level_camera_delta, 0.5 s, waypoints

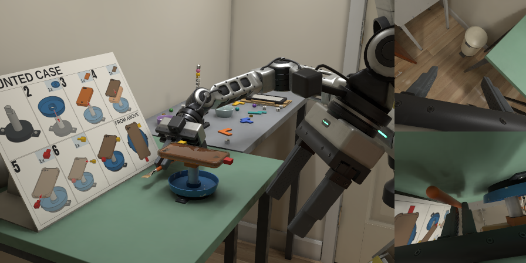R -75 429 1034, -42 51 -75, 87 0 -49, 8. L 113 265 512, -53 85 -7, -13 0 99, 82. Base. Camera 1265, 1 32 95, 100 -2 0

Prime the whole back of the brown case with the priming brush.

R518429547519527486492 B500500500
